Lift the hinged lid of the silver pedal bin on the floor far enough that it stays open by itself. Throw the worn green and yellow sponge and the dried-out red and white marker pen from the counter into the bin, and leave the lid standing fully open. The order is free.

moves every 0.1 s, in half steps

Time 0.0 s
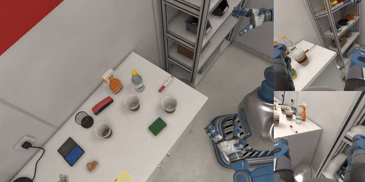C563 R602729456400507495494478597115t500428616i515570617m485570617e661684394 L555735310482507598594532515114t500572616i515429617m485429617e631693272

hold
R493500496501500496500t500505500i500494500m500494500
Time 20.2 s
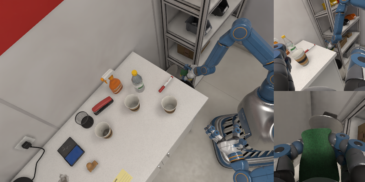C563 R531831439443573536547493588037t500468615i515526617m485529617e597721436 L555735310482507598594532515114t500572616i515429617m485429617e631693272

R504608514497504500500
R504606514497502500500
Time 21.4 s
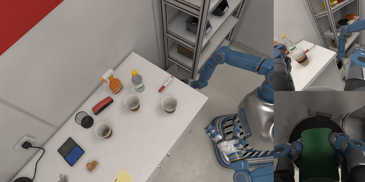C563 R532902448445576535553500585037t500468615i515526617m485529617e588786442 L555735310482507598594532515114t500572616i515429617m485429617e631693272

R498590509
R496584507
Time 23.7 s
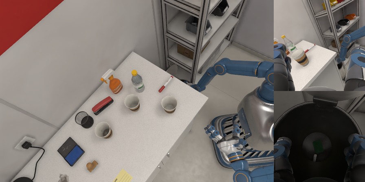C563 R531919449445576535553500585101t500437617i515561618m485561618e592808433 L555735310482507598594532515114t500572616i515429617m485429617e631693272

R498422496500492500500t500509498i500489499m500490499
R490406494500486500500t500509499i500489500m500490500
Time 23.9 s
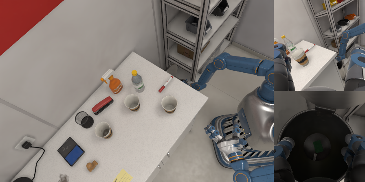C563 R531910449444576533550500587091t500442616i515555617m485555618e590799438 L555735310482507598594532515114t500572616i515429617m485429617e631693272

R482398490501478498500t500510499i500489499m500490499
R477394490501472498500t500511498i500488497m500489498
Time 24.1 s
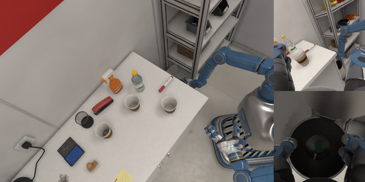C563 R529898448442576528542499591079t500448616i515549617m485550617e589788442 L555735310482507598594532515114t500572616i515429617m485429617e631693272

R472394489501468498500t500512496i500488494m500489495
R469394486503464500500t500513494i500487493m500488493
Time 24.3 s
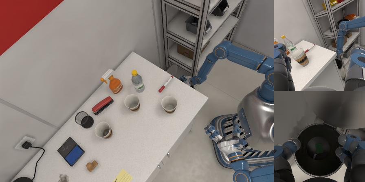C563 R526887447439576521530498595064t500455614i515541614m485543615e588777445 L555735310482507598594532515114t500572616i515429617m485429617e631693272

R471394485503464500500t500513494i500488495m500488494
R474394488504466498500t500512495i500488497m500488496
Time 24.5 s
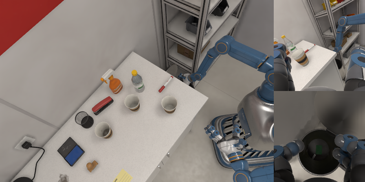C563 R523875445437576514517496598050t500463610i515534610m485536611e589766447 L555735310482507598594532515114t500572616i515429617m485429617e631693272

R476394487504466498500t500510497i500496498m500490498
R479394487504466498500t500502499i500496499m500497499
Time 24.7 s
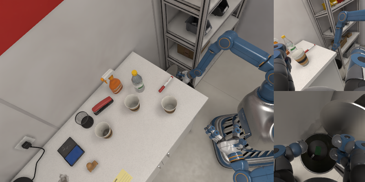C563 R520863444436576507505494600040t500468608i515530609m485530610e590756447 L555735310482507598594532515114t500572616i515429617m485429617e631693272

R482394487504466498500t500504499i500497499m500496499
R483394486506468500500t500502499m500498499
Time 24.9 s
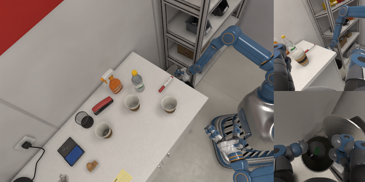C563 R518852442436577501492492599038t500469608i515529609m485529609e593747448 L555735310482507598594532515114t500572616i515429617m485429617e631693272

R488394487506470500500i500499500m500499500
R489392485506470500500i500499500m500499500
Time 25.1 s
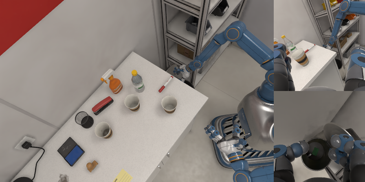C563 R517840441436577495481490598036t500470607i515528609m485529609e597738447 L555735310482507598594532515114t500572616i515429617m485429617e631693272

R491392486507470501500t500501500
R493392486507470501500
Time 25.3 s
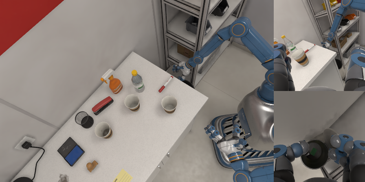C563 R516828439436577490470487594035t500470607i515528609m485528609e601730447 L555735310482507598594532515114t500572616i515429617m485429617e631693272

R495392485507472501500t500503499i500498499m500498499
R498392485507474501500t500501500i500499500m500499500
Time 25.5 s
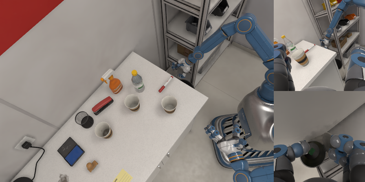C563 R516816437437577486460484590033t500472607i515527609m485527609e606724447 L555735310482507598594532515114t500572616i515429617m485429617e630693272

R499392483507474501500
R497394479509472502500t500499501i500500501
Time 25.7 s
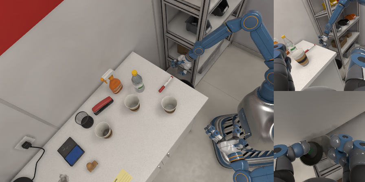C563 R516804435439577482452481585033t500472607i515527609m485527609e611719446 L555735310482507598594532515114t500572616i515429617m485429617e630693272

R494396473507470504500
R488402465505466504500
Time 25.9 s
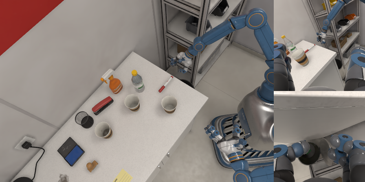C563 R515793432440577477442478578033t500471608i515527610m485527609e615715445 L555735310482507598594532515114t500572616i515429617m485429617e631693272

R483408456505464504500e511494502
R476420445503464505500e499502502
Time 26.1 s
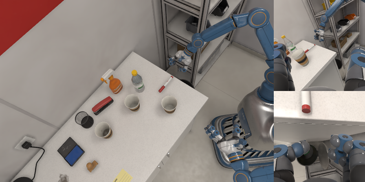C563 R513783427442576471432475569034t500471608i515527610m485527609e616714445 L555735310482507598594532515114t500572616i515429617m485429617e631693272

R473432437502464507500e484510500
R468444430499464507500
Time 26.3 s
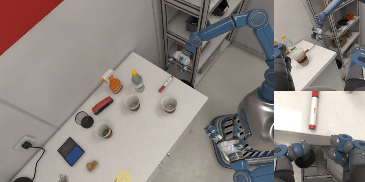C563 R510776419445575463424473559034t500471608i515527610m485527609e615715445 L555735310482507598594532515114t500572616i515429617m485429617e631693272

R467456426499464507500
R467470426496468507500
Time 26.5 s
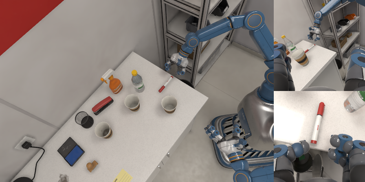C563 R506772411449573456417471548034t500471608i515527610m485527609e611717445 L555735310482507598594532515114t500572616i515429617m485429617e631693272

R467480431496472507500
R472486447498478506500
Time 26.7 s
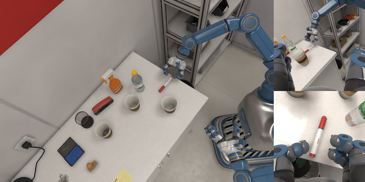C563 R502770404452572450414470540034t500471608i515527610m485527609e606720444 L555735310482507598594532515114t500572616i515429617m485429617e631693272

R482492463497484503500
R490496481
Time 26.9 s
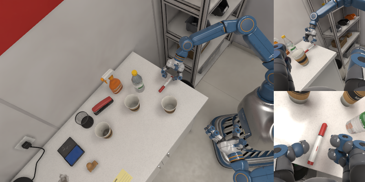C563 R501770401454571447412470536034t500471608i515527610m485527609e602723443 L555735310482507598594532515114t500572616i515429617m485429617e631693272

R497498495499498502500
hold
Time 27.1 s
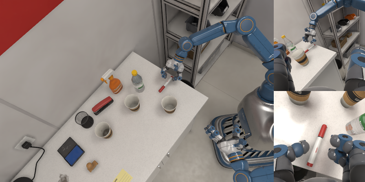C563 R501769400454571446412469536034t500471608i515527610m485527609e602723442 L555735310482507598594532515114t500572616i515429617m485429617e631693272

hold
R493512496
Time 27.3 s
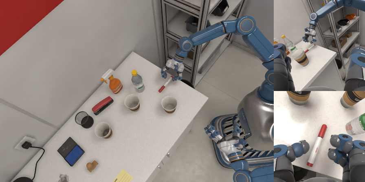C563 R500770400453570446412469536034t500471608i515527610m485527609e602723443 L555735310482507598594532515114t500572616i515429617m485429617e631693272

R484524491
R477538490500502500500
